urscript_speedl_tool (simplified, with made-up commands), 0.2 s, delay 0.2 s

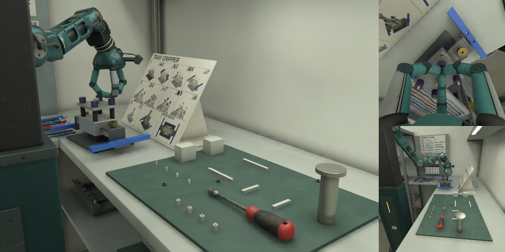R -245 211 1138, 0 100 1, -55 0 -83, 6, tips 0 -11 137, 10 6 137, -9 5 137. Base. Camera 361, 0 26 97, 100 0 0

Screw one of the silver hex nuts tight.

speedl(in_tool([0.001, 0.002, 0.001, -0.03, 0.02, 0.59]), a=5)
rq_move(255)
set_thumb([0.000, 0.018, -0.011])
set_index([-0.008, -0.004, -0.012])
set_middle([0.012, -0.006, -0.017])
set_base([0.000, 0.000, 0.00])
